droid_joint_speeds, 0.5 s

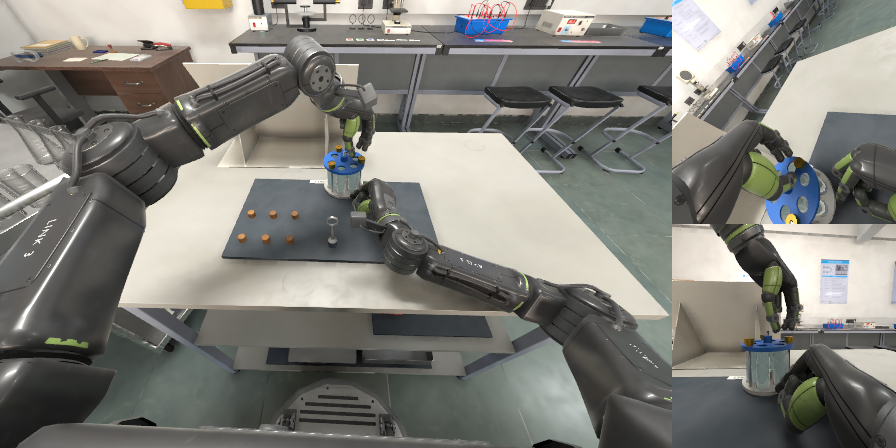R joints 49 34 -70 117 -17 -62 113, 546 -24 883, 61 54 -58, 79 -32 53, 0, tips 21 44 81, 17 47 124, 6 43 74, -10 41 66, -22 39 60. L joints 95 16 -78 72 78 -64 19, 605 -25 982, 7 -6 -100, -77 63 -9, 21, tips 15 -29 124, 24 -64 125, 6 -65 125, -10 -40 66, -22 -39 59. Torso joints 308. Base. Head 2 48. Camera 98 5 1275, 67 3 -74, 4 -100 0

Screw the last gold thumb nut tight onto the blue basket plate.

[0.02, -0.07, 0.01, -0.17, 0.00, 0.09, 0.00, 1.00, 0.000, 0.000, 0.000, 0.000, 0.000, 0.000, 0.000, 0.000, 0.000, 0.000, 0.000, 0.000, 0.000, 0.000, 0.000, -0.01, -0.01, 0.00, -0.03, 0.01, 0.01, -0.03, 0.79, 0.000, 0.000, 0.000, 0.000, 0.000, 0.000, 0.000, 0.000, 0.000, 0.000, 0.000, 0.000, 0.000, 0.000, 0.000, 0.000, -0.001, -0.002, -0.007, 0.00, 0.00]
